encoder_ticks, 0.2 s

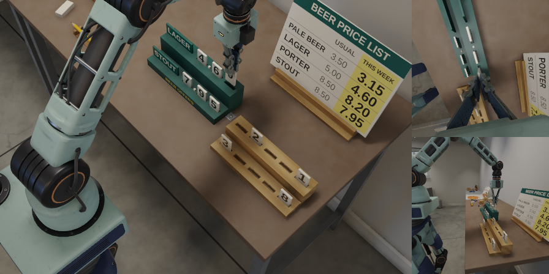R joints -4 37 4 88 -3 55 -80, 574 66 163, -1 -1 -100, 100 0 -1, 5. Torso joints 438. Base. Camera -56 -502 1145, 37 39 -84, 74 -67 1
2002,2472,2097,3053,2008,2674,1135,5,438,0,0,2048

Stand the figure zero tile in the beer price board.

1991,2477,2080,3059,2024,2656,1128,0,438,0,0,2048
